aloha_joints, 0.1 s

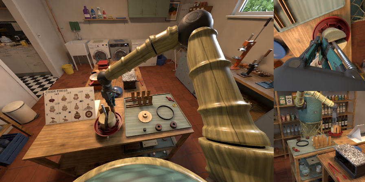R joints 123 10 55 107 -62 -56 24, 628 116 217, 0 1 -100, -82 58 0, 8. Torso joints 665. Base. Head -8 40. Camera 134 -12 743, 76 -11 -64, -14 -99 0
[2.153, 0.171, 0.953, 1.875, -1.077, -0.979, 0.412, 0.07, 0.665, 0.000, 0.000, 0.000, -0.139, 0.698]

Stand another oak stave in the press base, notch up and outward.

[2.152, 0.170, 0.951, 1.875, -1.079, -0.976, 0.415, 0.00, 0.665, 0.000, 0.000, 0.000, -0.137, 0.698]
